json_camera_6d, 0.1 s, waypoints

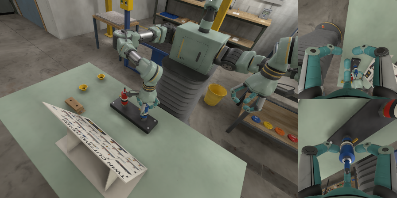R -22 53 743, -14 69 71, 28 -66 70, 42, tips 0 -29 132, 25 14 133, -25 14 133. L 383 23 573, -14 69 71, 5 72 -69, 29, tips 0 22 133, 19 -11 132, -20 -11 132. Base. Camera 685, 13 -69 -71
{"right": {"position": [-0.022, 0.053, 0.743], "rotation": [-0.950, -0.294, 0.104, 0.281, -0.658, 0.698], "gripper": 0.042, "thumb": [0.000, -0.029, 0.132], "index": [0.025, 0.014, 0.133], "middle": [-0.025, 0.014, 0.133]}, "left": {"position": [0.383, 0.023, 0.573], "rotation": [0.989, 0.059, 0.134, 0.050, 0.722, -0.690], "gripper": 0.029, "thumb": [0.000, 0.022, 0.133], "index": [0.019, -0.011, 0.132], "middle": [-0.020, -0.011, 0.132]}, "base": [0.000, 0.000, 0.000]}

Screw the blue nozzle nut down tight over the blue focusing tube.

{"right": {"position": [-0.022, 0.053, 0.742], "rotation": [-0.952, 0.105, -0.288, -0.274, -0.713, 0.645], "gripper": 0.041, "thumb": [0.000, -0.029, 0.132], "index": [0.025, 0.014, 0.133], "middle": [-0.025, 0.014, 0.133]}, "left": {"position": [0.383, 0.023, 0.573], "rotation": [0.989, 0.050, 0.137, 0.059, 0.722, -0.690], "gripper": 0.029, "thumb": [0.000, 0.022, 0.133], "index": [0.019, -0.011, 0.132], "middle": [-0.020, -0.011, 0.132]}, "base": [0.000, 0.000, 0.000]}
